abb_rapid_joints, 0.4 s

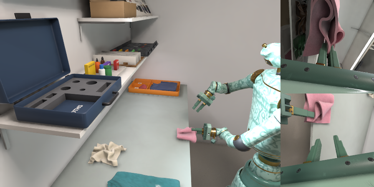R joints 46 48 -46 132 69 -96 -22, 478 -161 959, 57 28 -77, 70 32 63, 33. L joints 43 -7 -98 65 -20 -104 -127, 489 -86 823, 100 1 -2, 2 2 100, 5. Torso joints 315. Base. Camera 609 1168 1606, 19 -90 -38, -98 -21 0
T_ROB_R: MoveAbsJ [45.7,47.5,-46.0,131.7,69.3,-96.0,-22.1], vmax, fine, tool0;
T_ROB_R: g_MoveTo 32.7;
T_ROB_L: MoveAbsJ [43.2,-6.8,-98.3,65.5,-19.5,-104.0,-127.5], vmax, fine, tool0;
T_ROB_L: g_MoveTo 5.0;
Set_torso [315.5];
Set_base [0.0,0.0,0.0];

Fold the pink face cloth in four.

T_ROB_R: MoveAbsJ [47.9,45.2,-47.3,130.4,71.1,-98.9,-20.5], vmax, fine, tool0;
T_ROB_L: MoveAbsJ [43.2,-7.0,-98.5,65.4,-19.1,-104.0,-128.6], vmax, fine, tool0;
T_ROB_L: g_MoveTo 0.0;
Set_base [-0.2,0.1,0.0];
